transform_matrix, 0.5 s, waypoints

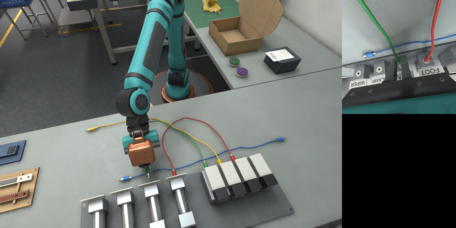R 835 -71 51, 65 20 -74, -30 95 -1, 13. Camera 1035 35 625, -60 -6 -80, -7 100 -3
matrix: -0.701 -0.302 0.646 0.835 -0.226 0.953 0.199 -0.071 -0.676 -0.006 -0.737 0.051; gripper: 0.013

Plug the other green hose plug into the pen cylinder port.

matrix: -0.702 -0.301 0.645 0.846 -0.226 0.954 0.199 -0.067 -0.675 -0.007 -0.737 0.051; gripper: 0.000
